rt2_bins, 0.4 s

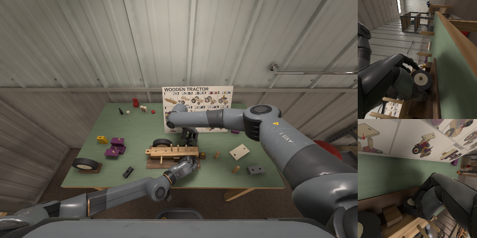R 484 -54 867, -67 7 -74, 45 -75 -48, 0, tips 23 44 80, 24 48 124, 6 44 75, -13 40 67. L 390 -47 869, 80 -21 -56, -8 89 -44, 42, tips 16 -8 124, 27 -88 125, 6 -45 64, -13 -42 57. Base. Head 0 50. Camera 127 0 1527, 64 0 -77, 0 -100 0

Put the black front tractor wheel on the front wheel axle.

0 128 128 128 128 128 128 255 128 128 128 128 128 128 128 128 128 128 128 128 113 127 128 128 128 128 119 128 131 128 128 128 128 128 129 134 128 129 134 128 128 128 128 128
